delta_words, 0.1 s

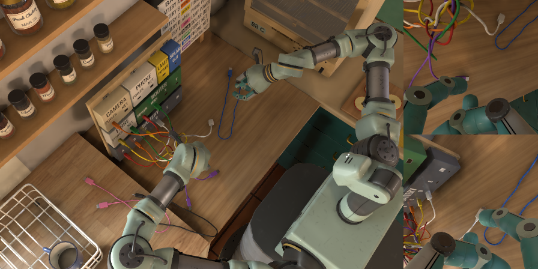R 144 1144 757, -62 77 16, 74 64 -19, 28, tips 0 29 102, 17 9 147, -16 9 147. L 18 1141 499, 13 88 45, 29 -47 84, 20, tips 0 -28 100, 11 -6 147, -11 -7 146. Base. Camera 1333, 2 89 45, 100 -2 0

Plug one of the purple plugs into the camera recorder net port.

R right 0 open 1t500500500i500500500m500500500 L right 18 down 27 near 6 tipnear 1 cw 12 open 1t500500501i500500500m500500500 B500500500
